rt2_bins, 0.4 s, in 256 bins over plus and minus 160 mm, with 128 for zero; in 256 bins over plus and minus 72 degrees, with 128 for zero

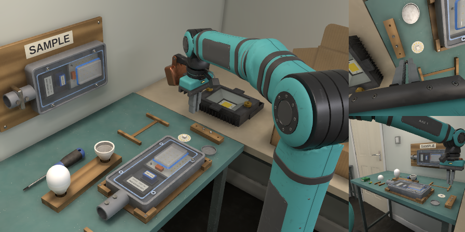R 591 -124 100, 0 0 -100, -29 96 0, 8. Camera -263 468 751, 71 -43 -55, -49 -87 5

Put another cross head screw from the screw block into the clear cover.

0 115 161 130 127 128 204 255
